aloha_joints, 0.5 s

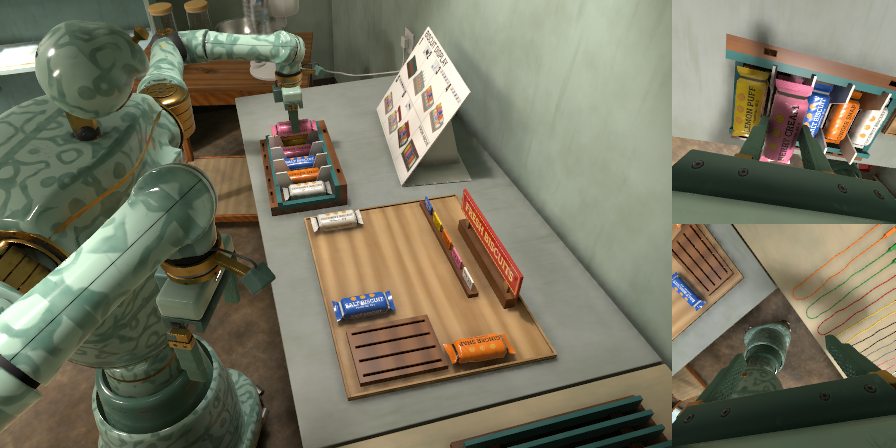R joints 141 57 -98 122 -102 126 -158, 370 -244 314, 0 0 -100, 0 -100 0, 110. L joints 97 118 -88 115 126 -107 53, 250 573 126, 1 0 -100, 37 -93 1, 41. Torso joints 273. Base. Camera 611 -602 838, -16 73 -66, 98 18 -3
[1.687, 2.063, -1.528, 2.012, 2.191, -1.867, 0.921, 0.38, 2.459, 1.002, -1.716, 2.123, -1.776, 2.191, -2.766, 1.00, 0.273, 0.000, 0.000, 0.000]

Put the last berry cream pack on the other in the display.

[1.689, 2.053, -1.570, 2.007, 2.148, -1.819, 0.911, 0.36, 2.459, 1.002, -1.716, 2.123, -1.776, 2.191, -2.766, 1.00, 0.273, 0.000, 0.000, 0.001]
